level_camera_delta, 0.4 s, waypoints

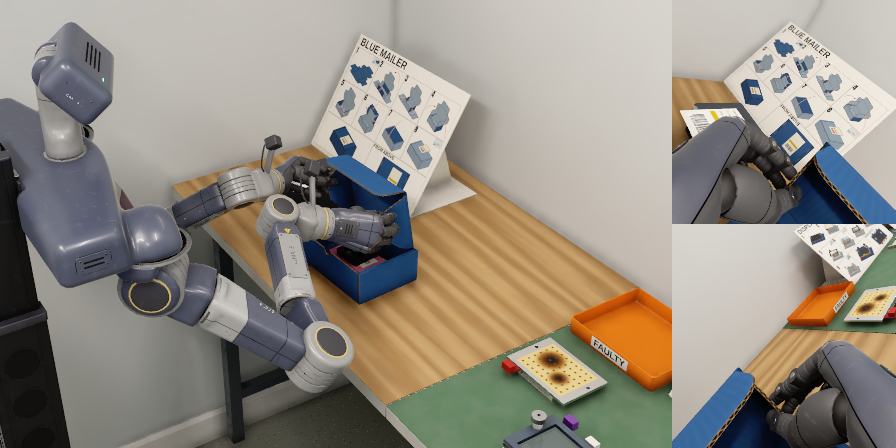R 94 1056 1697, 51 37 78, 84 0 -55, 2, tips 17 38 124, 21 57 127, 4 54 125, -12 50 120, -28 49 109. L -13 1056 1847, 91 38 15, 16 1 -99, 3, tips 17 -38 124, 21 -58 125, 4 -56 126, -12 -48 121, -28 -51 109. Base. Camera 1221, 0 53 85, 100 0 0

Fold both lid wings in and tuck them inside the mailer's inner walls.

R495505505500493500498t497512496i499485495m500497499r500500500l500500500 L503504494500498500497t497488496i500509498m500508497r500500500l500499500 B500499500
